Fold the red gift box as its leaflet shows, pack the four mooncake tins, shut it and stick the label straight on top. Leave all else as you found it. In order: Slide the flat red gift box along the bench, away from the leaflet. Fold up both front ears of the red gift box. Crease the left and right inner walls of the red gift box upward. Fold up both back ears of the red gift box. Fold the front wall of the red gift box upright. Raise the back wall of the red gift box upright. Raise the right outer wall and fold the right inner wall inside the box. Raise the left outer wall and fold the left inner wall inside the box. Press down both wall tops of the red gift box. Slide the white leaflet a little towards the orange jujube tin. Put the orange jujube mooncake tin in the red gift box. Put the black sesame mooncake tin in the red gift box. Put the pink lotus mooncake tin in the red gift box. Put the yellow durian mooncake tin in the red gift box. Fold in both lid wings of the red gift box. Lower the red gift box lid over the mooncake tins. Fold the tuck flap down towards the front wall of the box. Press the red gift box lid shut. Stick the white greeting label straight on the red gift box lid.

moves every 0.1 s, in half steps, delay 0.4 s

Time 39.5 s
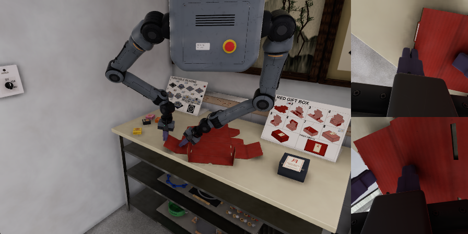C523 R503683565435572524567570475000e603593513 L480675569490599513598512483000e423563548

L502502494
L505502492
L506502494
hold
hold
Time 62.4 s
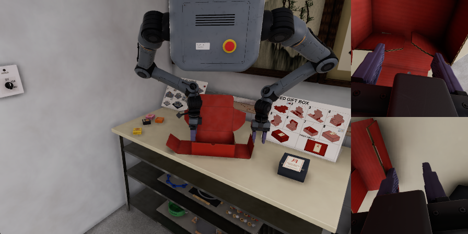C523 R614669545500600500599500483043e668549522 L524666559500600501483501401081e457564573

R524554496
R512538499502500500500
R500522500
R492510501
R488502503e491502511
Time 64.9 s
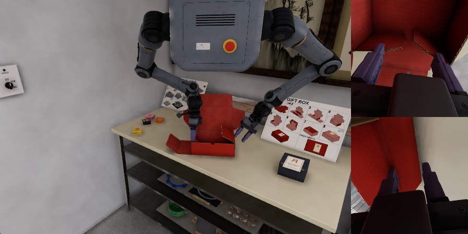C523 R588665549450586509585551485042e669552516 L524666559500600500483500401082e457564573

hold
hold
R496508500497500484500
R490512501494500470500
R488514503492498463500
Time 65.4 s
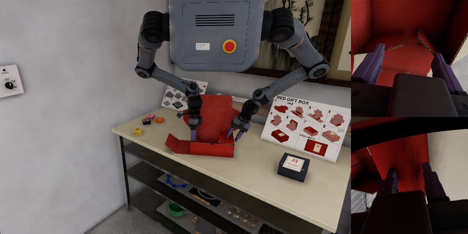C523 R578666551460591507590541484044e663556525 L524666559501600500483500401081e457565573

R496514502492500463500
R500516500495500462500
R502520500496500464500e427526547
R500524502512500475500e452520525
R502528504527500486490e484516497
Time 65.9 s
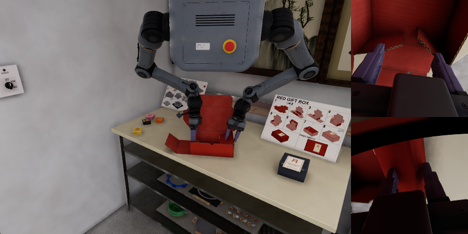C523 R576668552480598503596520483044e656560532 L524666559501600500483500401081e457565573

R502536504535500492500e495514488
R502546504536502494500e492514493
R504534504534502494500e485506507
R504530504528500498490
R502526502516500499476
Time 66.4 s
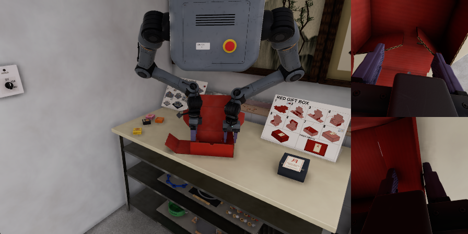C523 R577672552503599514599500484044e643565540 L524666559500600500483500401081e457564573

R502524500
R498522500
R500522500
R502522498
R506520498e499512490
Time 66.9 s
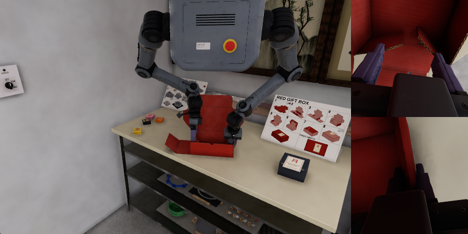C523 R580678553506593537599500483020e641566541 L524666559500600500483500401082e457564573

R506518498e501514484
R508516499500500496494e501512484
hold
hold
R506516498
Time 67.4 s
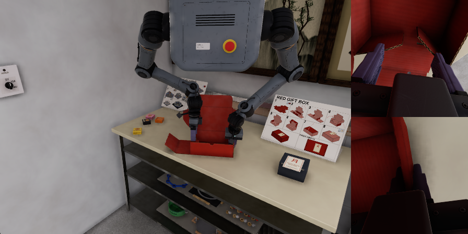C523 R580679553505593537599502483015e642565540 L524666559500600500483500401082e457565573

hold
hold
R508518499500502494510
R512520497499504490500
R512522497499504490500
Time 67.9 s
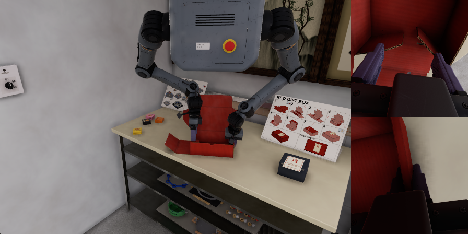C523 R580679553506593537599500483014e643566538 L524666559501600500483500401082e457564573

R510528497
R506522500
R504522500500500498490
R504528500
R506532500
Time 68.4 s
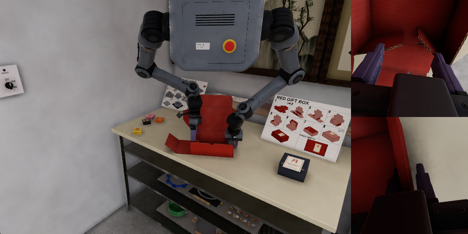C523 R581681553510593536598496481024e642568537 L524666559501600500483500401082e457564573

R508530503
hold
hold
hold
hold
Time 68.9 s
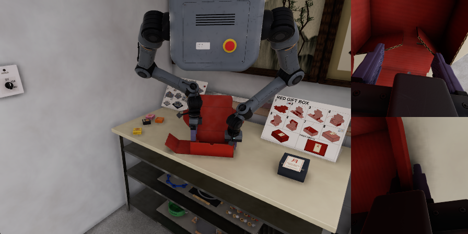C523 R581682552509594534598497482016e641569536 L524666559500600499483499401082e457564572

L494480502
L490446503502492500462
R498500500500500500500 L498502500500500500500
hold
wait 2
R500504502
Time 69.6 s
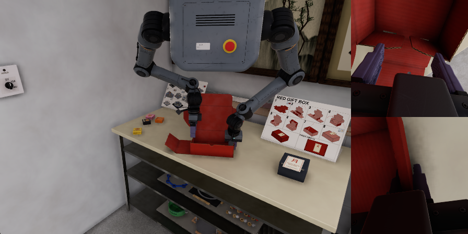C523 R581682552508594533598497482015e642569536 L523660560501600500486500401082e455563573

hold
hold
R504502504506500494495 L494472500500494500500
R506500506511502493500 L486448503500486500500e481478511
R506500506509502491494 L471460508500470500500
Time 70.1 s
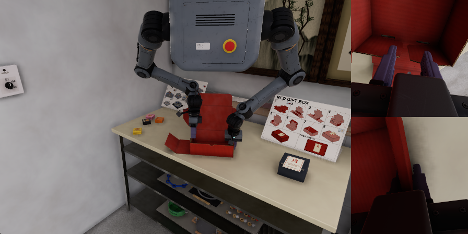C523 R581682552508594533598498482015e642569536 L524664559500600500483500401044e456564572

R506502506505504490504 L459488509500454500500
L451502509500446502500
R508504503503504488504 L451506511500444502500
L451506513500444500500
L449506513500444500500
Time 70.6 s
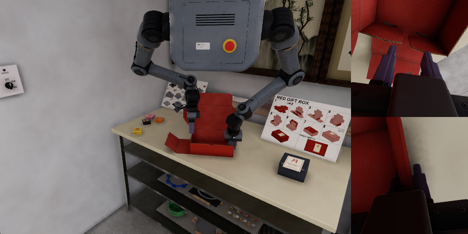C523 R581681553510593535598496482014e641569536 L519656560500600500500500400044e452561573

R508506505 L449506513500444500500
L451506513500444500500e453486477
R508508503 L449506511500444500500e457484479
R510512503505504488509 L451504513500444500500
R510516503505504486500 L451506511500444500500
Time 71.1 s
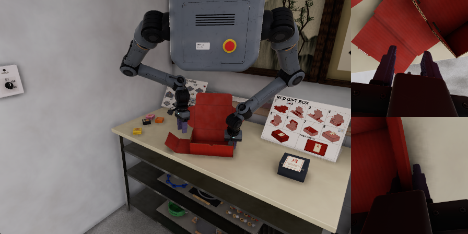C523 R581681552510593535598496481014e642569536 L505658563500600500552500414044e438560567

R510520503 L449508511500446500500
R512524503 L445512510500450500500
R512526503 L443518510500456500500
R510530501509504487500 L439534510500468500500
R510534501 L435548512502482500500
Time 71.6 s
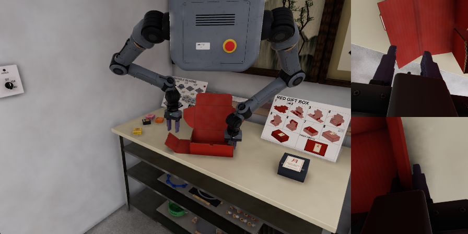C523 R581682553510594533598496481014e642570535 L493659566500600499586500449044e426556560

R510534501 L431560509500492500500
L433562510500498500500e493502489
R510534501 L458538505
L482510501
hold
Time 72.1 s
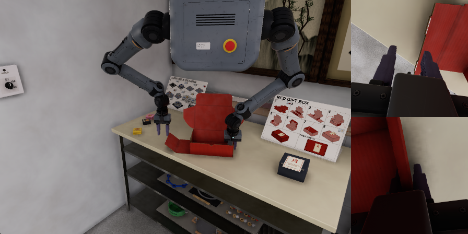C523 R581682553513594533598493481016e641571534 L476668570500600500598500483044e417554552

hold
hold
hold
hold
L494498498
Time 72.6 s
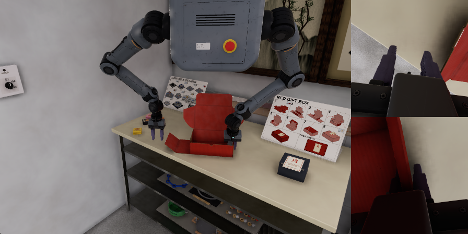C523 R581682553513594533598493481016e641571534 L469675571500600500598500483044e416554550

hold
hold
hold
hold
hold
